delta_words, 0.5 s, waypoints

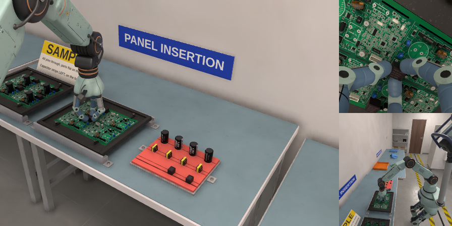R -232 633 959, -2 100 -4, -84 0 55, 13, tips 0 -14 145, 14 7 146, -13 7 146. Base. Camera 682, 2 54 84, 100 -4 0

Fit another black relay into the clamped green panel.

R left 1 down 2 away 1 tipaway 0 close 13t500502499i492498497m509498496
